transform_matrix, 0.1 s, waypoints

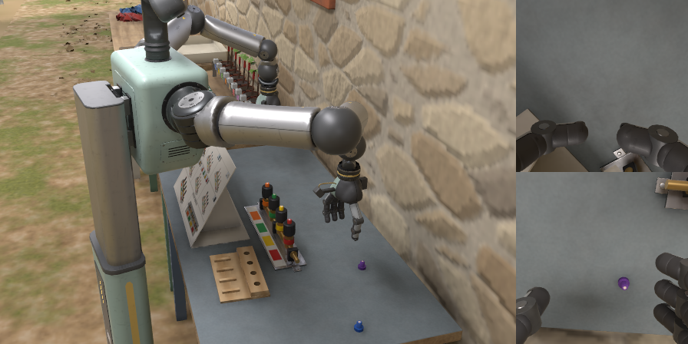R 435 -337 199, 0 -1 -100, 5 100 -1, 85, tips 0 -52 145, 23 50 146, 0 50 147, -23 50 146. L 559 344 199, 1 0 -100, 63 -77 1, 20, tips 0 20 129, 23 -102 129, 0 -18 130, -23 -102 129. Base. Camera -346 -1374 1006, 40 80 -45, 89 -45 0
right matrix: -0.999 0.049 -0.002 0.435 0.049 0.999 -0.007 -0.337 0.001 -0.007 -1.000 0.199; gripper: 0.085; thumb: 0.000 -0.052 0.145; index: 0.023 0.050 0.146; middle: 0.000 0.050 0.147; ring: -0.023 0.050 0.146
left matrix: 0.773 0.634 0.007 0.559 0.634 -0.773 -0.003 0.344 0.004 0.007 -1.000 0.199; gripper: 0.020; thumb: 0.000 0.020 0.129; index: 0.023 -0.102 0.129; middle: 0.000 -0.018 0.130; ring: -0.023 -0.102 0.129
base: 0.000 0.000 0.000

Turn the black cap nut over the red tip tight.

done
